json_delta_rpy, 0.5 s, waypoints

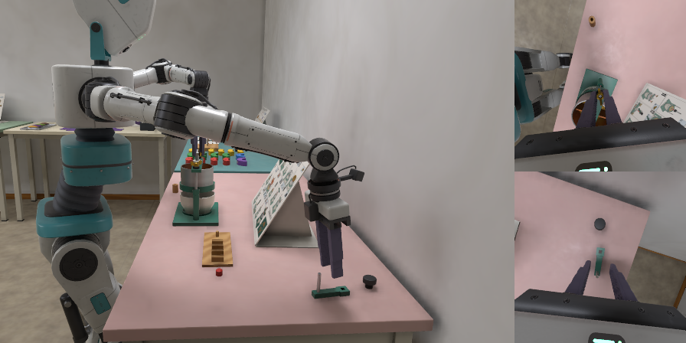R 464 -668 75, 17 -4 -99, -20 -98 0, 46. L 387 36 210, 0 0 -100, 99 12 0, 17. Base. Camera -62 -1310 474, 45 87 -23, 89 -45 4

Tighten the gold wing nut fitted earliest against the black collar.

{"left": {"position": {"x": -0.6, "y": -0.1, "z": 0.1}, "rotation": {"roll": 0.0, "pitch": 0.0, "yaw": -39.0}, "grip": 0.06}, "base": {"forward": -0.1, "left": 0.0, "turn_left": 0.0}}
